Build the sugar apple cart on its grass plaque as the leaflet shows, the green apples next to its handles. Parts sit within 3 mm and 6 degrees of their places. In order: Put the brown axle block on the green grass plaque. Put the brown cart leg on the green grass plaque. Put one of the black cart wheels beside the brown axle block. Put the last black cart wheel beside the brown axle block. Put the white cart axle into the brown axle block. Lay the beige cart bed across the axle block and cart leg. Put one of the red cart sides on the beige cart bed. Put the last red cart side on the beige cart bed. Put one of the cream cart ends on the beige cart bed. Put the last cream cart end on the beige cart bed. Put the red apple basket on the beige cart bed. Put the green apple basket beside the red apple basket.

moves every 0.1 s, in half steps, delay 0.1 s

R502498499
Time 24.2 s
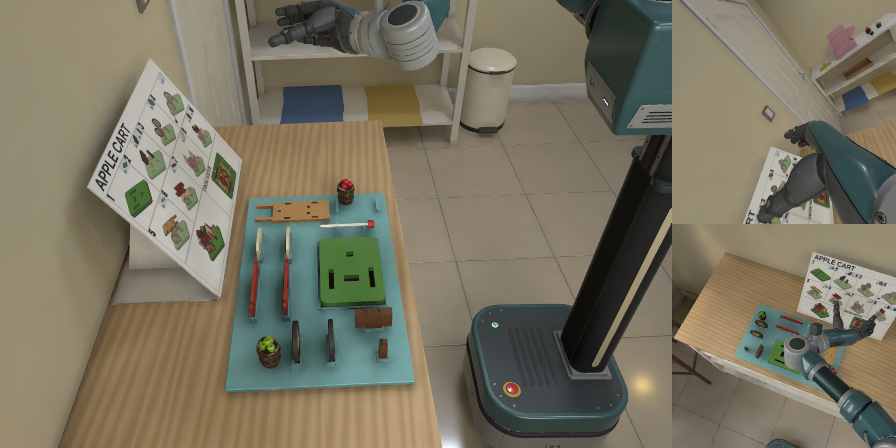C542 R476587460402518500501505600096t515488623i521606624m504606625r487607622l472604602e561557502

R502494499
R504480499e499484498
R504462499e499466498
R504450501e498456501
R504454501e498458501
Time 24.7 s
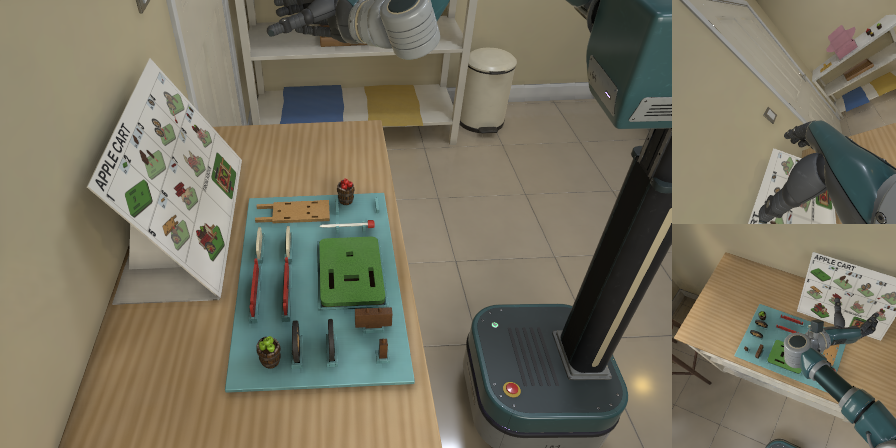C542 R476580460402518500501506600096t515488623i521606624m504606625r487607622l472604602e561551502

R502462499e497462499
R502476499e497476497
hold
hold
hold
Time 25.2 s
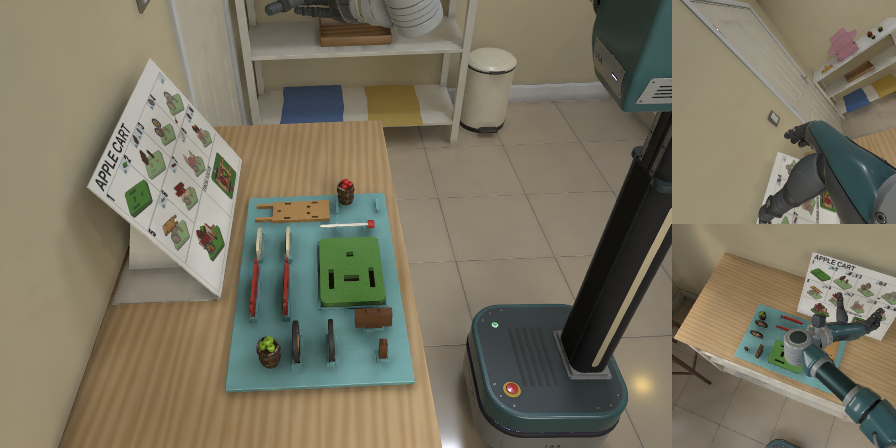C542 R476575460402518500501505600096t515488623i521606624m504606625r487607622l472604602e561545502

hold
hold
B500502500
B500508500
B499517500
B499526500
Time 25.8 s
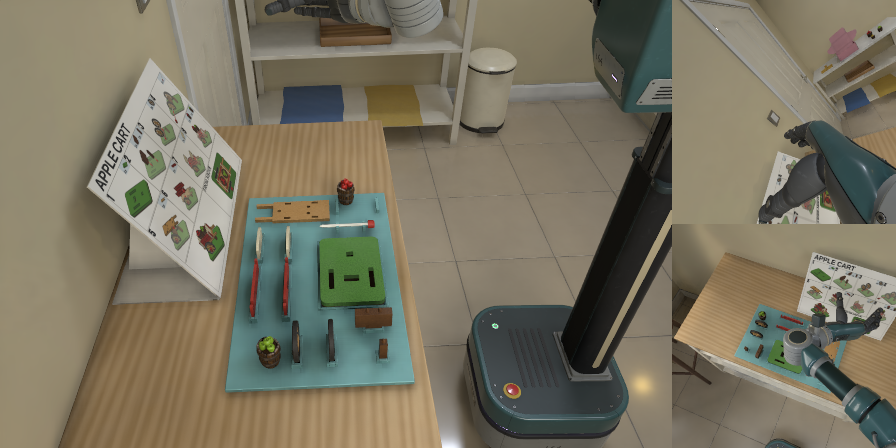C542 R476575459402518500501506600096t515488623i521606624m504606625r487607622l472604602e561545501

B498535501
B498542501
B498548500
B498553500
B498557500
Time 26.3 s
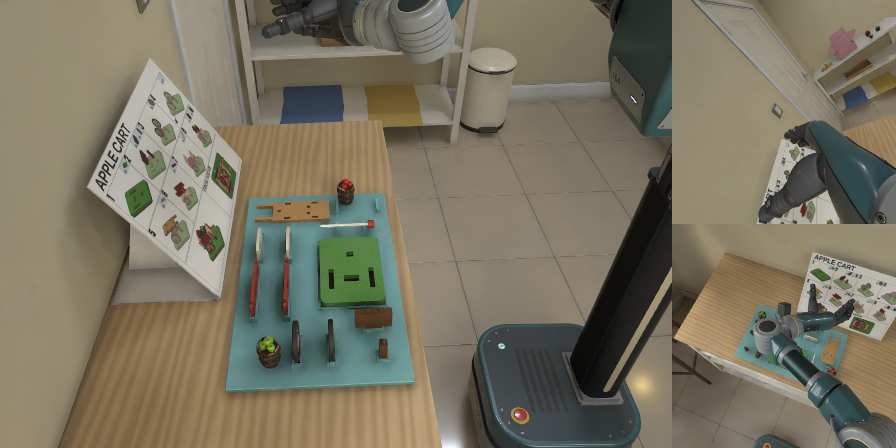C542 R477575435402518500501506600096t515488623i521606624m504606625r487607622l472604602e562545476

B498560501
B498563501
B497564501
B497563500
B498561500
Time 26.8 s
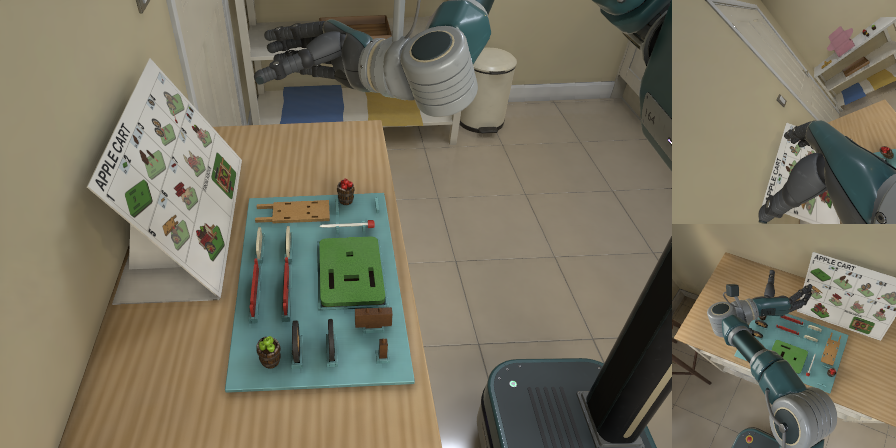C542 R479575401402518500501505600096t515488623i521606624m504606625r487607622l472604602e563545444

B498558500
B498555501
B498550501
B498544501
B498536500
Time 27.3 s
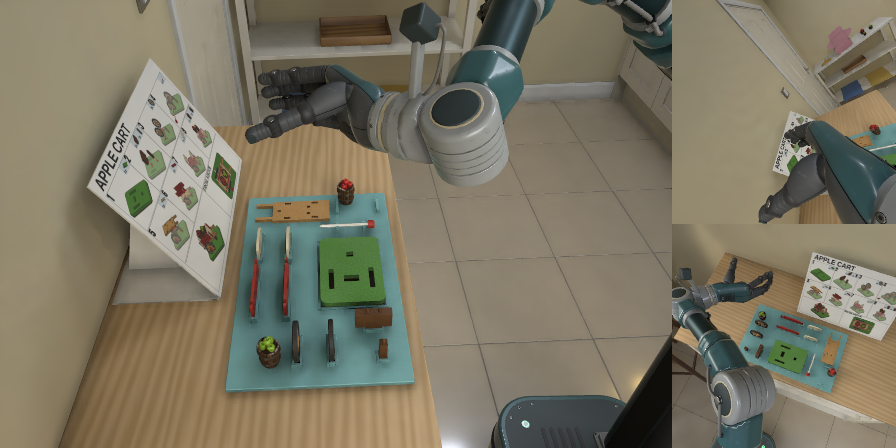C542 R480575373402518500501505600096t515488623i521606624m504606625r487607622l472604602e564545416

B499528500
B499520500
B500512500
hold
hold
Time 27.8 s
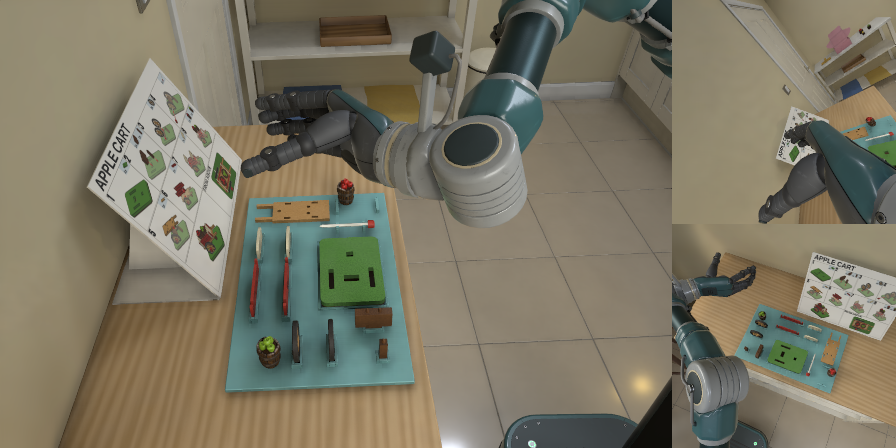C542 R480575364402518500501505600096t515488623i521606624m504606625r487607622l472604602e565545407

hold
hold
hold
hold
hold
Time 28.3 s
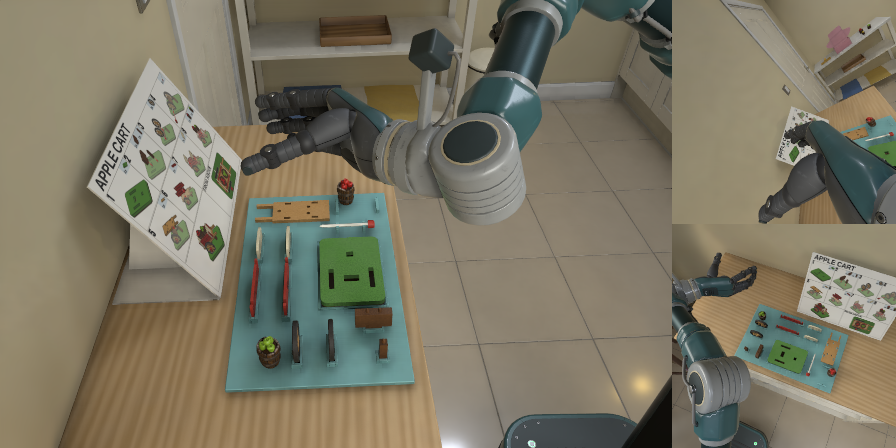C542 R480575364402518500501505600096t515488623i521606624m504606625r487607622l472604602e565545407

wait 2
Ri499500500m500496500
Ri497500500m500476497r500484501l500495502
Ri496500500m501449480r500456492l502471507
Ri495500500m502445456r502438465l506442491
Rm502465456r503452448l507441463
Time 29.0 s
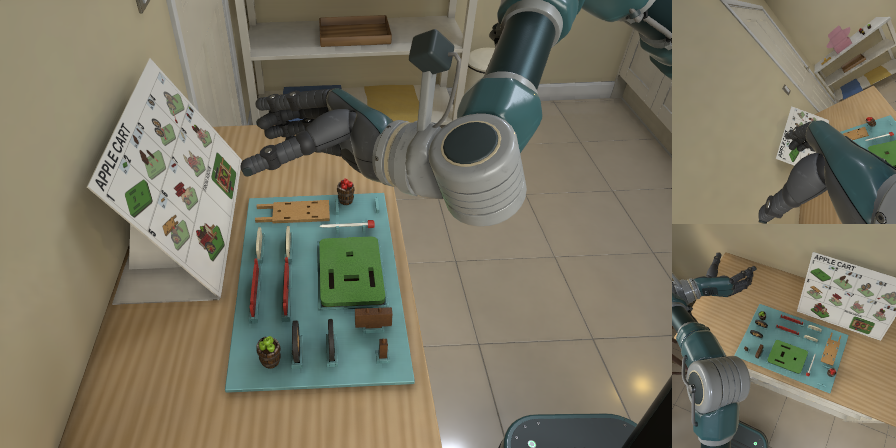C542 R480575364402518499500505600090t515488623i518606624m504580621r487588622l472595606e565545407

Rm501487473r503478457l505466455
Rl501492467
Rm500499495r500500495
Rr500500496l500501495
hold
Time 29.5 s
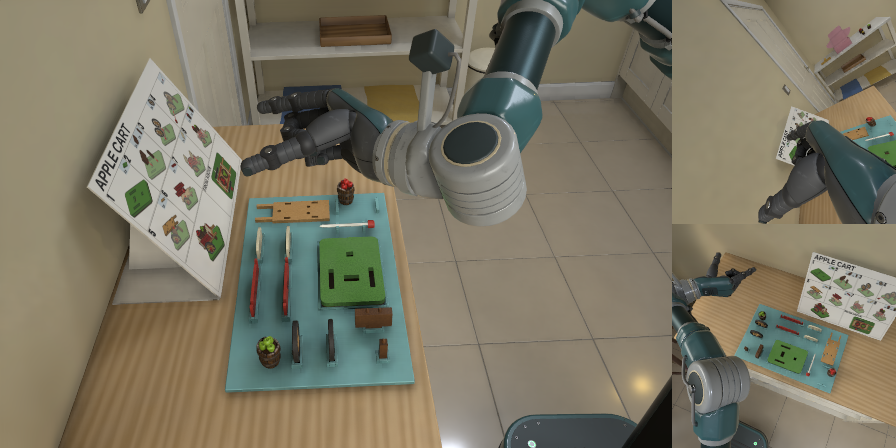C542 R480575364402518500501506600072t515488623i515605624m506544576r490540569l478539562e565545407

Rr500500497
hold
hold
R502506499497500497500
R503524497492498490500
R502546493485494482500
